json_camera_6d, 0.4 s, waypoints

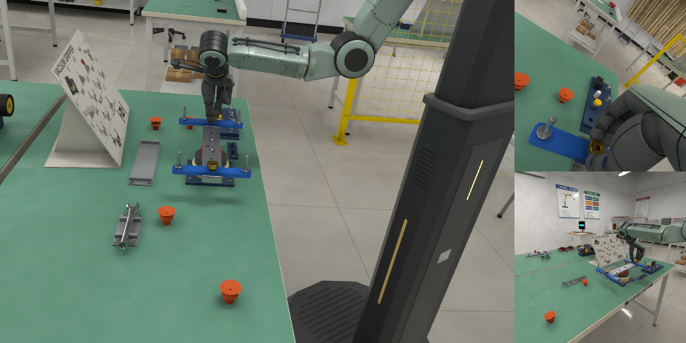R -133 -168 1333, -11 85 51, 15 -50 86, 19, tips 19 37 148, 31 74 149, 9 75 149, -13 52 67. Base. Camera 1432, 11 -87 -48
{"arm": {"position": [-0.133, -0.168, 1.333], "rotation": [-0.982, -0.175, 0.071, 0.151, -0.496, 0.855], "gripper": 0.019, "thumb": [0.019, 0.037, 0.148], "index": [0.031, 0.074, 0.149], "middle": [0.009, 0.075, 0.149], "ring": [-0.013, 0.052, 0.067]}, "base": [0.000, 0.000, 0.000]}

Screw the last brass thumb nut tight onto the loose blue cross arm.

{"arm": {"position": [-0.131, -0.167, 1.334], "rotation": [-0.785, -0.366, 0.499, 0.614, -0.358, 0.703], "gripper": 0.005, "thumb": [0.020, 0.055, 0.143], "index": [0.029, 0.066, 0.147], "middle": [0.008, 0.066, 0.146], "ring": [-0.013, 0.052, 0.067]}, "base": [0.000, 0.000, -0.001]}
